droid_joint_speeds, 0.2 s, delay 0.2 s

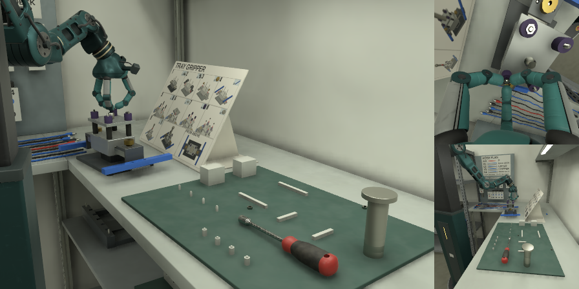R joints 27 29 77 -30 -80 -132, 504 -274 146, -1 0 -100, -23 97 0, 14, tips 0 -15 136, 13 8 137, -13 8 137. Torso joints 842. Base. Camera -734 -200 361, 92 -29 -26, -30 -95 0

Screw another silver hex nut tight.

[0.06, -0.03, 0.04, 0.30, 0.09, -0.45, 0.91, 0.000, 0.000, 0.000, 0.000, 0.000, 0.000, 0.000, 0.000, 0.000, 0.000, 0.000, 0.000, 0.00]
